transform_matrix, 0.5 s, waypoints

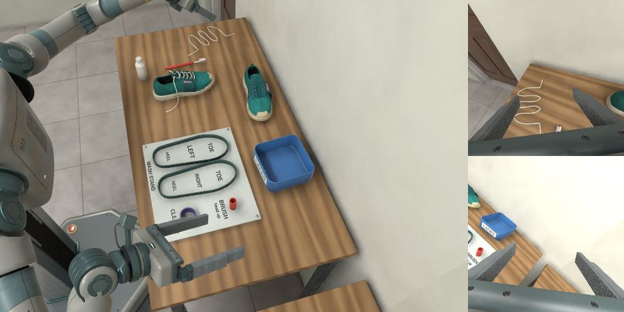R 534 -388 375, 90 20 -37, 36 -83 43, 128. L 706 617 228, 63 33 -71, 47 -88 0, 113. Base. Camera 482 -684 1114, 15 54 -83, 97 -26 1
right matrix: 0.224 0.362 0.905 0.534 0.522 -0.829 0.202 -0.388 0.823 0.427 -0.375 0.375; gripper: 0.128
left matrix: 0.624 0.469 0.625 0.706 0.330 -0.883 0.333 0.617 0.708 -0.001 -0.706 0.228; gripper: 0.113
base: 0.000 0.000 0.000

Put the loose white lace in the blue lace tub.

right matrix: 0.223 0.362 0.905 0.534 0.522 -0.829 0.202 -0.387 0.823 0.427 -0.374 0.376
left matrix: 0.618 0.491 0.614 0.690 0.347 -0.871 0.347 0.698 0.706 -0.001 -0.709 0.144; gripper: 0.019
